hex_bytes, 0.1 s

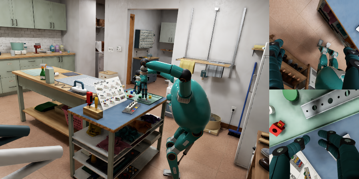R 75 672 2053, 0 100 -5, 60 -4 -80, 17, tips 0 -18 145, 12 16 146, -12 16 147. L 91 441 1356, 0 100 1, -19 -1 98, 126, tips 0 75 145, 12 -74 147, -12 -74 147. Base. Camera 1597, 2 29 96, 100 -7 0

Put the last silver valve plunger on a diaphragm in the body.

9026F780F8058008D0DDF800800800800800800800800800800800800800800800000800800800800800800800800800800800800
